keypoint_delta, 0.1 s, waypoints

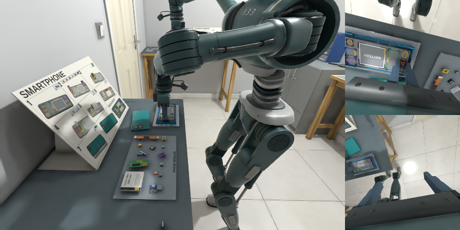R 19 149 1005, 0 100 0, 3 0 100, 110. L -32 393 662, 1 100 1, -3 1 -100, 16. Base. Camera 1280, 0 50 86, 100 0 0

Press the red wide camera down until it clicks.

L500496500 B500500500
